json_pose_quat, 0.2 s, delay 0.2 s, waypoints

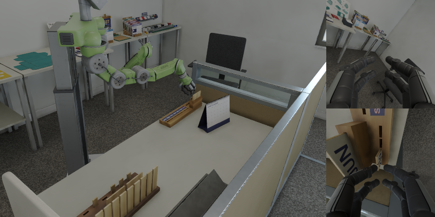R 718 117 100, 48 9 -87, -67 69 -29, 12, tips 18 -14 147, 18 14 147, -18 11 146, -18 -10 146. L 422 483 332, 11 98 -15, 82 0 58, 20, tips 19 18 147, 18 -18 147, -18 -18 147, -18 18 147. Base. Camera 229 -1612 939, 14 86 -48, 99 -14 4
{"right": {"position": [0.718, 0.117, 0.100], "rotation": [0.244, -0.391, 0.886, -0.055], "gripper": 0.012, "thumb": [0.018, -0.014, 0.147], "index": [0.018, 0.014, 0.147], "middle": [-0.018, 0.011, 0.146], "ring": [-0.018, -0.010, 0.146]}, "left": {"position": [0.422, 0.483, 0.332], "rotation": [0.264, -0.381, -0.655, -0.596], "gripper": 0.020, "thumb": [0.019, 0.018, 0.147], "index": [0.018, -0.018, 0.147], "middle": [-0.018, -0.018, 0.147], "ring": [-0.018, 0.018, 0.147]}, "base": [0.000, 0.000, 0.000]}

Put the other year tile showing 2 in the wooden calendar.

{"right": {"position": [0.711, 0.102, 0.141], "rotation": [0.243, -0.390, 0.887, -0.052], "gripper": 0.021, "thumb": [0.018, -0.019, 0.147], "index": [0.018, 0.018, 0.147], "middle": [-0.018, 0.017, 0.146], "ring": [-0.018, -0.017, 0.146]}, "left": {"rotation": [0.265, -0.381, -0.655, -0.596], "index": [0.018, -0.018, 0.146], "ring": [-0.018, 0.019, 0.147]}}
